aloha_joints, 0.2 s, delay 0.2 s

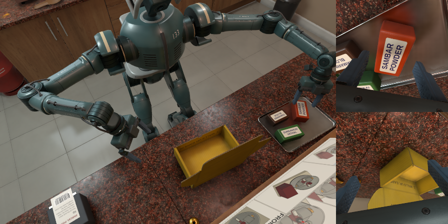R joints 96 72 -84 118 100 -69 -5, 445 -230 161, 30 40 -87, -79 62 1, 110. L joints 88 69 -88 66 100 -77 -41, 524 512 72, 22 -17 -96, 59 81 -1, 71. Torso joints 262. Base. Camera 778 -242 849, -52 19 -84, 41 91 -5
[1.540, 1.208, -1.541, 1.155, 1.751, -1.350, -0.709, 0.65, 1.675, 1.249, -1.470, 2.065, 1.744, -1.208, -0.084, 1.00, 0.262, 0.000, 0.000, 0.000]

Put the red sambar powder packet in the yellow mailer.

[1.508, 1.175, -1.614, 1.132, 1.784, -1.249, -0.717, 0.65, 1.676, 1.250, -1.470, 2.065, 1.744, -1.209, -0.083, 1.00, 0.262, 0.000, 0.000, 0.000]
